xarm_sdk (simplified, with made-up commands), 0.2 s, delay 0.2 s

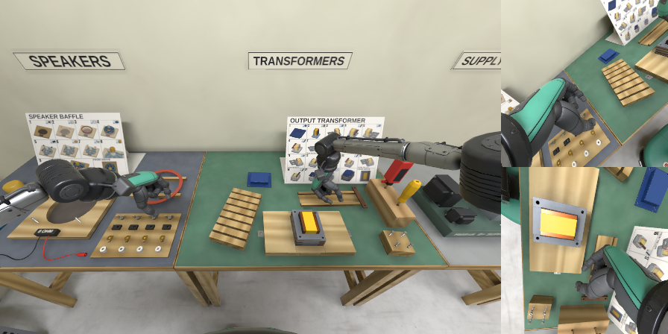R 493 -298 119, -34 -68 -65, 34 56 -76, 13, tips 15 27 124, 15 67 125, 7 44 74, -10 40 66, -21 39 60. L 397 244 229, -4 -17 -98, -97 26 -1, 26, tips 15 -18 125, 15 -75 126, 6 -43 74, -10 -40 66, -22 -39 60. Base. Head 0 42. Camera 88 0 649, 74 0 -68, 0 -100 0
right.set_servo_cartesian([493.0, -297.6, 119.0, -130.8, 2.4, 151.2])
right.set_gripper_position(115)
right.move_thumb(15.0, 27.2, 124.5)
right.move_index(15.4, 66.7, 125.4)
right.move_middle(6.5, 43.6, 74.1)
right.move_ring(-10.0, 40.2, 66.0)
right.move_little(-21.0, 39.1, 59.7)
left.set_servo_cartesian([396.7, 244.0, 229.0, -179.5, -10.2, -105.0])
left.set_gripper_position(230)
left.move_thumb(15.5, -18.3, 124.5)
left.move_index(15.2, -75.2, 125.7)
left.move_middle(6.0, -43.2, 74.0)
left.move_ring(-9.7, -40.0, 65.7)
left.move_little(-21.5, -38.8, 59.6)
base.move(0.0, 0.0, 0.0)
head.move(-0.1, 42.0)

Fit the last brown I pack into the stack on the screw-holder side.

right.set_servo_cartesian([494.7, -302.5, 114.1, -134.9, 7.8, 133.9])
right.move_thumb(15.1, 27.0, 124.5)
right.move_index(15.0, 66.8, 124.7)
right.move_middle(5.7, 43.6, 74.2)
right.move_ring(-10.1, 40.5, 66.5)
right.move_little(-21.5, 38.5, 59.7)
left.set_gripper_position(229)
left.move_thumb(15.4, -18.5, 124.5)
left.move_index(15.1, -74.9, 125.7)
left.move_middle(5.8, -43.0, 73.9)
left.move_little(-21.4, -38.8, 59.6)
base.move(0.1, 0.1, 0.0)
